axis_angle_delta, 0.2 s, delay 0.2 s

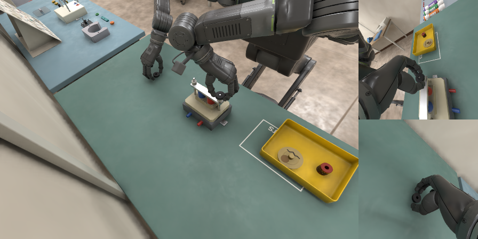R 471 -315 16, 0 0 -100, 100 0 0, 37, tips 15 21 125, 24 73 125, 7 72 125, -10 40 66, -22 39 59. L 471 55 143, -1 0 -100, 41 -91 0, 23, tips 17 -27 124, 24 -65 125, 6 -65 125, -10 -43 56, -22 -42 51. Base. Camera 795 287 606, -31 -47 -83, -71 69 -13

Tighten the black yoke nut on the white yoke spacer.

right position: 0.0 0.0 0.0; gripper: 3.7; thumb: 0.0 0.0 0.0; index: 0.0 0.0 0.0; middle: 0.0 0.0 0.0; ring: 0.0 0.0 0.0; little: 0.1 0.1 -0.1
left position: 0.0 0.1 0.0; rotation: 0.00 -0.01 -1.00 51.2; gripper: 0.8; thumb: -0.1 -1.3 -0.3; index: -0.1 0.6 -0.2; middle: 0.0 0.6 -0.2; ring: 0.0 0.1 0.0; little: 0.0 0.0 0.0
base: 0.0 0.0 0.0
